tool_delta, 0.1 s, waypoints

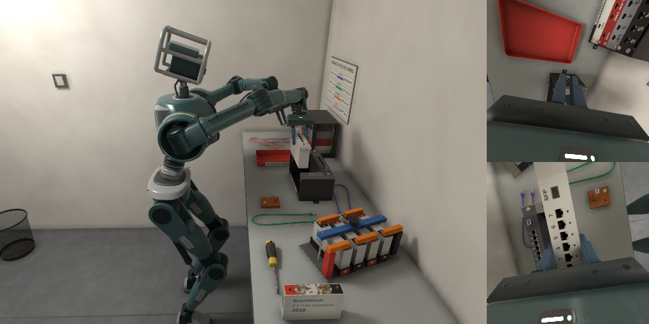R 251 489 1195, 1 90 -43, -100 0 -3, 42. L 206 475 1433, 37 93 0, 93 -36 5, 9. Base. Camera 712, 0 44 90, 100 0 0

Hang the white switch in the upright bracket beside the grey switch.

R497486505502500500488 L500500500500500500491 B500500500
